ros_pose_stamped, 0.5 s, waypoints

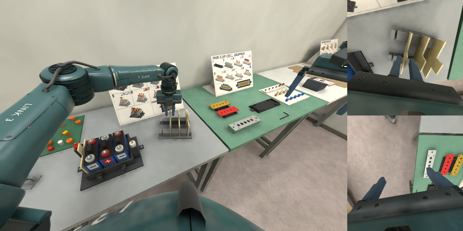R 451 -387 297, -1 -1 -100, 71 70 -1, 110. L 559 73 119, -1 -1 -100, 12 -99 1, 22. Base. Camera 113 8 496, 75 8 -66, 10 -99 0
right_pose: {position: {x: 0.4509, y: -0.3870, z: 0.2970}, orientation: {x: -0.387, y: -0.922, z: 0.004, w: 0.002}}
right_gripper: {position: 0.1100}
left_pose: {position: {x: 0.5592, y: 0.0725, z: 0.1185}, orientation: {x: 0.998, y: 0.060, z: -0.004, w: 0.006}}
left_gripper: {position: 0.0220}
base: {forward: 0.0000, left: 0.0000, turn_left: 0.000}

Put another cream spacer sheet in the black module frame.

left_pose: {position: {x: 0.5598, y: 0.0724, z: 0.1170}, orientation: {x: 0.998, y: 0.060, z: -0.004, w: 0.002}}
left_gripper: {position: 0.0000}
